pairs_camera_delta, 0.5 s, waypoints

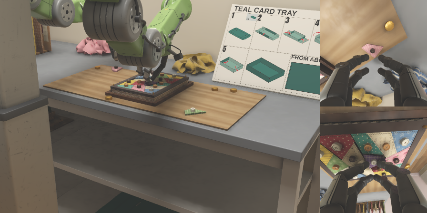R -46 -106 1403, -38 79 48, -53 24 -81, 16, tips 18 -17 146, 18 15 146, -18 6 146, -18 -7 146. L -162 -203 1649, 15 90 41, -33 -35 88, 20, tips 18 18 147, 18 -18 146, -18 -18 147, -18 18 147. Base. Camera 476, 0 -93 -37

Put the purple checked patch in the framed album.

R: position x=-1 y=-2 z=-3 rotation rx=+0.4 ry=+0.7 rz=-7.7 grip=-6 thumb thumb_x=+0 thumb_y=+4 thumb_z=+0 index index_x=+0 index_y=-4 index_z=+0 middle middle_x=+0 middle_y=-2 middle_z=+0 ring ring_x=+0 ring_y=+3 ring_z=+0 | L: position x=+0 y=+0 z=+0 grip=+1 thumb thumb_x=+0 thumb_y=+0 thumb_z=+0 index index_x=+0 index_y=+0 index_z=+1 middle middle_x=+0 middle_y=+0 middle_z=+0 ring ring_x=+0 ring_y=+0 ring_z=+0 | base forward=+0 left=+0 turn_left=+0.0
